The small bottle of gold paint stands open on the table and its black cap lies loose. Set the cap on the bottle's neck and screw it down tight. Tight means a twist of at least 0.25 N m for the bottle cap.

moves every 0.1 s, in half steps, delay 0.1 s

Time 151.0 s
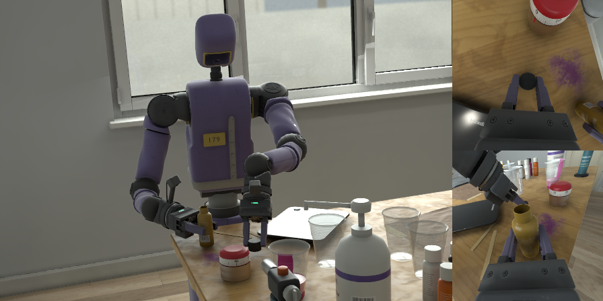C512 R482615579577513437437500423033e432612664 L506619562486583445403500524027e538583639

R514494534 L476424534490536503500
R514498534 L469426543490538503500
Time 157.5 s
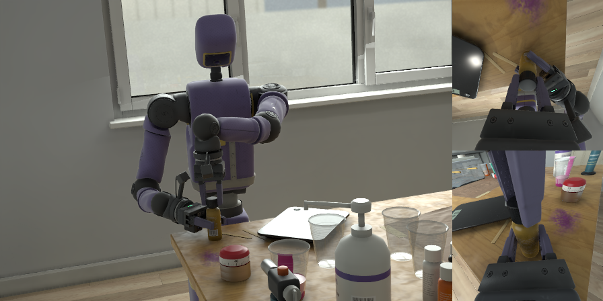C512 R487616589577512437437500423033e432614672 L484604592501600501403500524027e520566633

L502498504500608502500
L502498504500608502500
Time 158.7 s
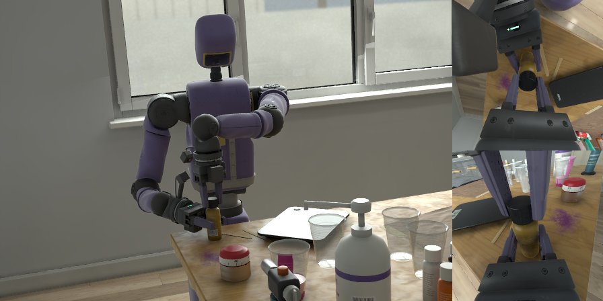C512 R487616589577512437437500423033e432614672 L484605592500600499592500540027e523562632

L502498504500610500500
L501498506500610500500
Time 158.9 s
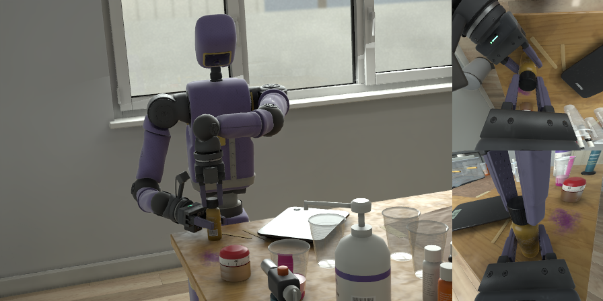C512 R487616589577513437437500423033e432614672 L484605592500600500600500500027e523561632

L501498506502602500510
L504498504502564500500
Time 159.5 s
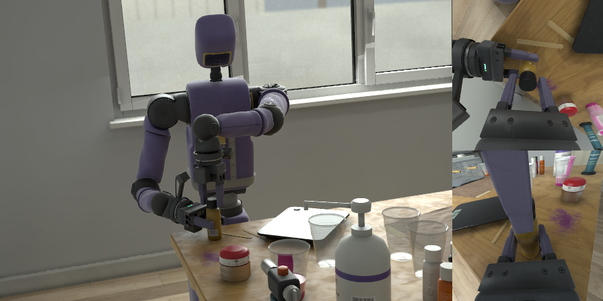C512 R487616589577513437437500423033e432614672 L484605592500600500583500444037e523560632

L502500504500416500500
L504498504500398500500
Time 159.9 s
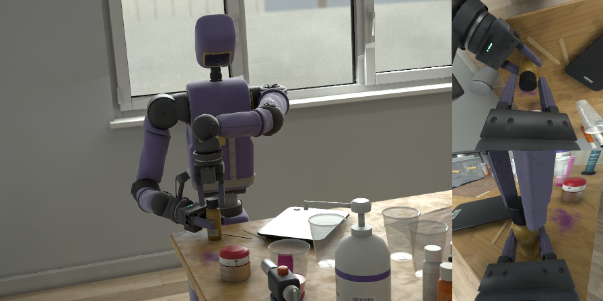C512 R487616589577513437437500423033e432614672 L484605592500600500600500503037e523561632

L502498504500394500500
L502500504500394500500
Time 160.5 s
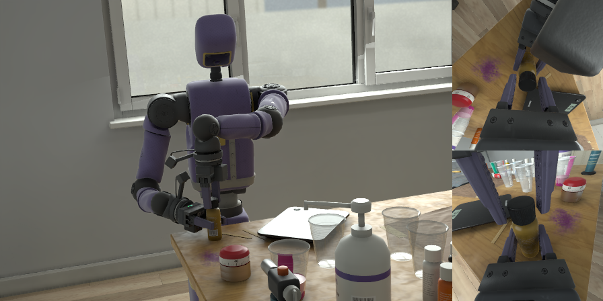C512 R487616589577513437437500423033e432614672 L484605592500600500534500594037e522562633

L504498504500394500500
L504498504498394500500
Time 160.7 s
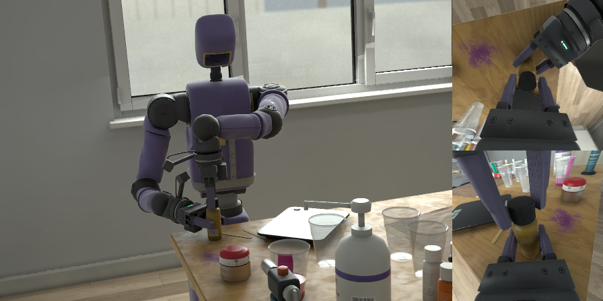C512 R487616589577513437437500423033e432614672 L483605592500600501494499600037e522563633

L502498504498396500500
L502500504500396500500e492510503
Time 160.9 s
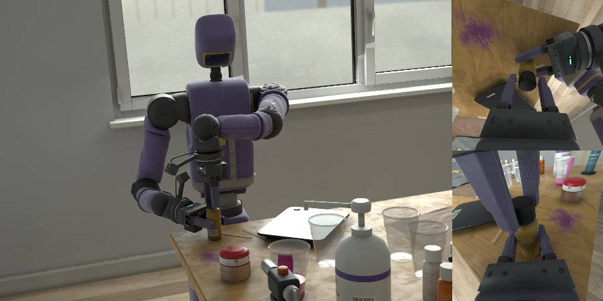C512 R487616589577513437437500423033e432614672 L484605592500600500456500590037e522563633

L502500504500402500500
L502498504500438500500
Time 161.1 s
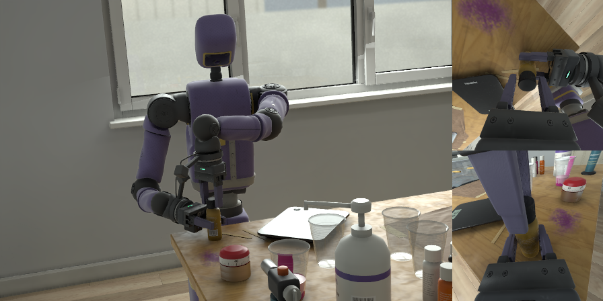C512 R487616589577513437437500423033e432614672 L484605592500600500425500566037e522564633

hold
hold
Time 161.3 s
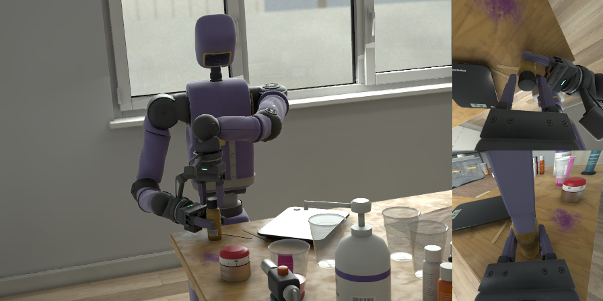C512 R487616589577512437437500423033e432614672 L483605592500600500414500551037e521565633

L504500504500500500463
hold
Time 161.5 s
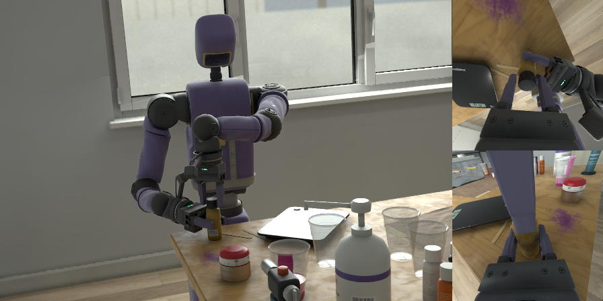C512 R487616589577513437437500423033e432614672 L483605592500600500414500551037e521565633

L502498504
hold
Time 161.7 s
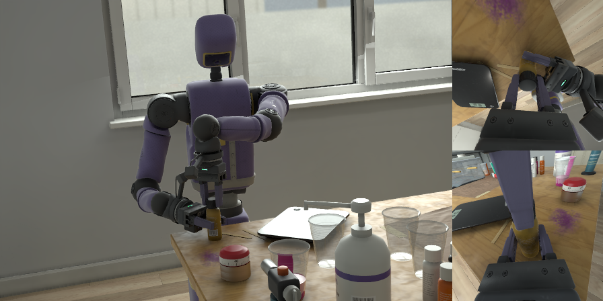C512 R487616589577512437437500423033e432614672 L484605592500600501414500551027e521565633

L502498504500508502500
L502498504500542502500
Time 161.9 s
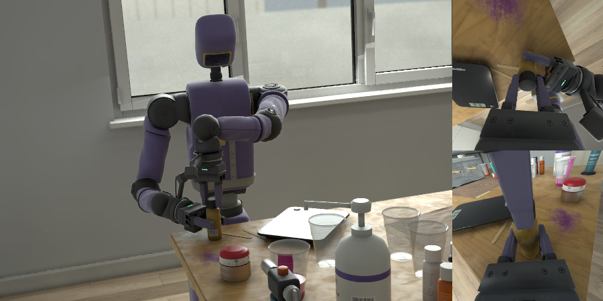C512 R487616589577512437437500423033e432614672 L484605592500600501414500552027e521565633

L502498504500578500500
L502498504500594500500
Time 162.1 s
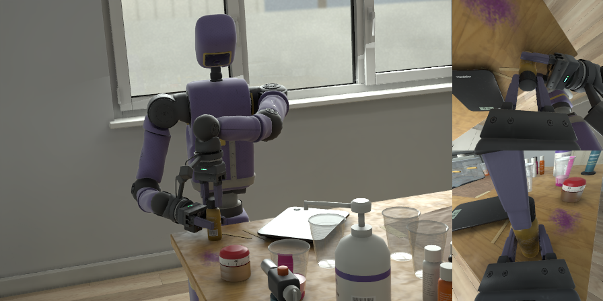C512 R487616589577512437437500423033e432614672 L484605592500600500427500568027e522564633

L502498504500596502500
L502498504500596502500
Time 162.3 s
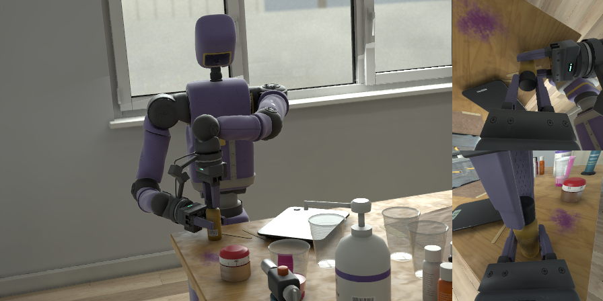C512 R487616589577512437437500423033e432614672 L484605592501600500456500590027e522564633

L502498504500598502500
L502498504500598502500
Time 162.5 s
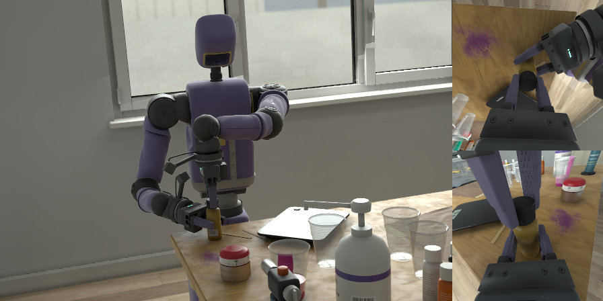C512 R487616589577512437437500423033e432614672 L484605592501600500492500600027e522563633

L502498504500596502500
L502498504500596500500
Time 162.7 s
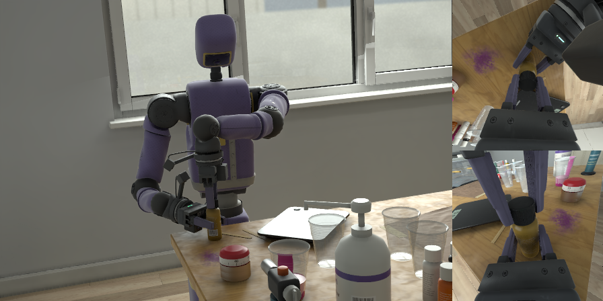C512 R487616589577512437437500423033e432614672 L484605592500600500528500596027e522563633

L502498504500598500500
L501498506502598502500
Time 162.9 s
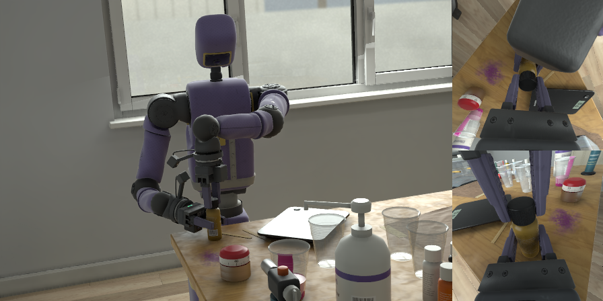C512 R487616589577512437437500423033e432614672 L484605592501600499561500579027e522562632

L501498506502596502500
L501498506502596500500
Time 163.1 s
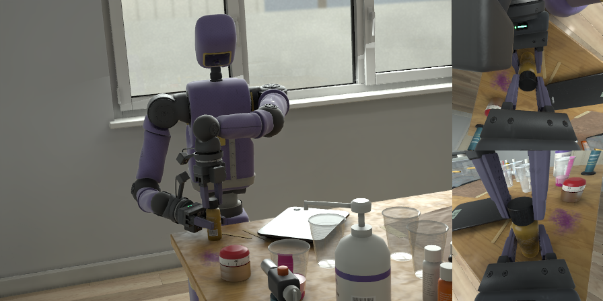C512 R487616589577512437437500423033e432614672 L484605592500600500585500552027e523562632

L501498506502596500500
L501498506500594500500
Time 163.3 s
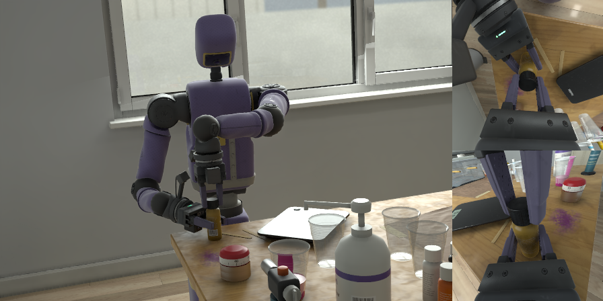C512 R487616589577512437437500423033e432614672 L484605592500600500598500518027e523561632

L501498506500588500500
L501498506502572500500
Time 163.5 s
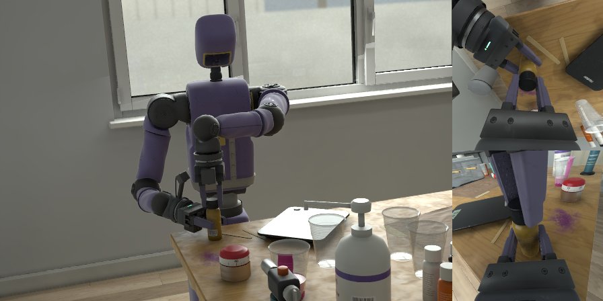C512 R487616589576512437436500423033e432614673 L484605591501600499599499484027e523561632

L501498506502552500500
L500498504500530502500
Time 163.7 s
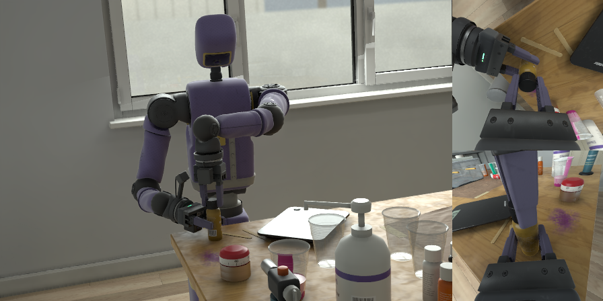C512 R486616589576512436435500424033e432614673 L484605592501600500593499462028e523560632

L500498504500512502500
hold
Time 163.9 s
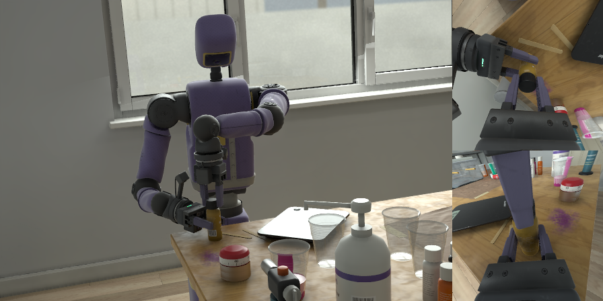C512 R486616589576512436435500424033e432614673 L484605592501600500590500456028e523560632

hold
R502498502500500500500 L502498504500500500500
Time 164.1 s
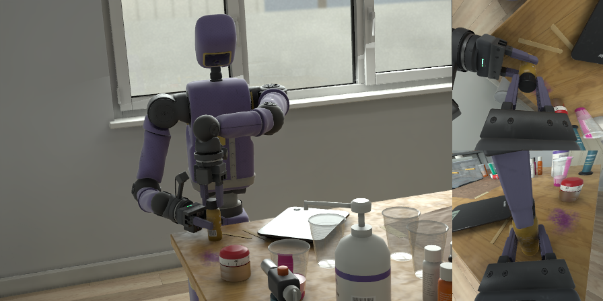C512 R486616589576512436435500424033e432614673 L484605592501600500589499455027e523560632

hold
hold
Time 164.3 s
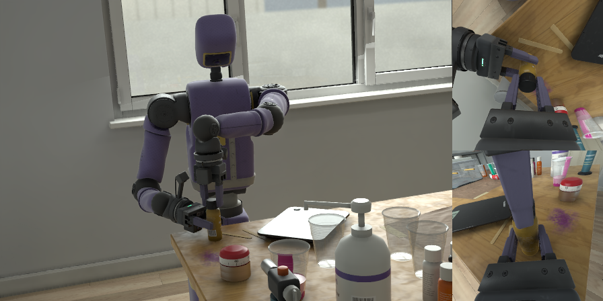C512 R486616589575512435435500424033e432614673 L484605592501600500590499456027e523560632

hold
R502498502500500500500
hold
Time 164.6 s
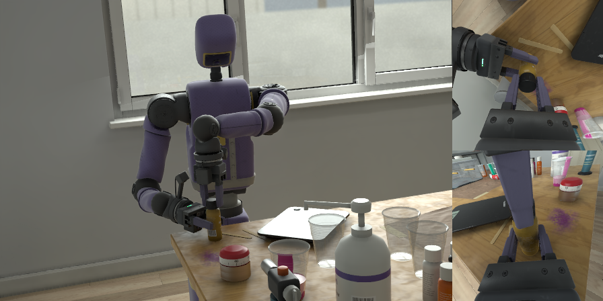C512 R486616589575512435435500424033e432614673 L484605592501600500590499456027e523560632

hold
hold
R502498502500500500513 L504498504500500500513
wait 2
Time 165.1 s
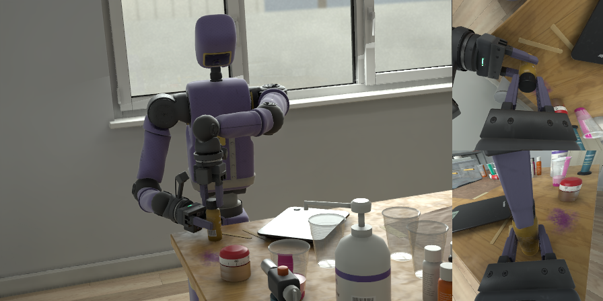C512 R486616589575512435434500425033e432614673 L484605592501600500590499456027e523560632

hold
L502498504
